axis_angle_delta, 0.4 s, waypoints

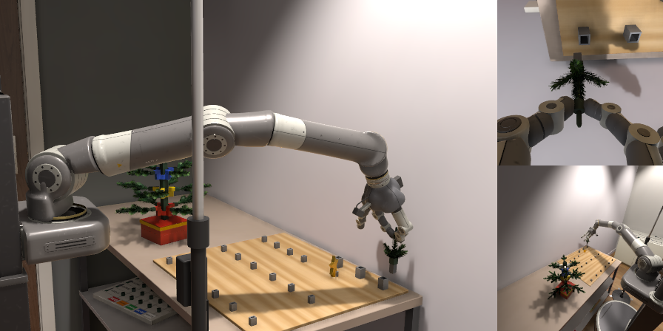R 879 -295 933, 45 7 -89, 0 100 8, 7, tips 0 -18 175, 30 108 169, 0 13 177, -30 110 168. Base. Camera -204 -1408 1436, 48 85 -21, 87 -49 1

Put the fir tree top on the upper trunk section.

position: 0.0 0.0 1.4; rotation: 0.50 0.86 -0.11 0.1; gripper: 0.0; thumb: 0.0 1.9 -0.8; index: 0.0 -1.1 0.7; middle: 0.0 -2.8 -1.5; ring: 0.0 -1.3 0.7
base: 0.0 0.0 0.0
